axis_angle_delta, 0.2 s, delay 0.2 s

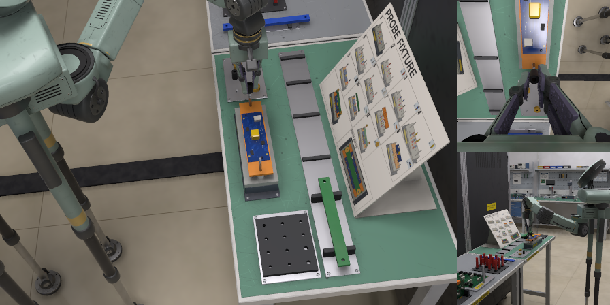R 609 -137 957, 0 0 -100, -93 37 0, 13. Camera 201 -952 1918, 23 55 -81, 89 -45 -6

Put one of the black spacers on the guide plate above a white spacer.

position: 0.1 -0.1 -0.7; rotation: -0.94 0.31 -0.13 0.2; gripper: 0.0
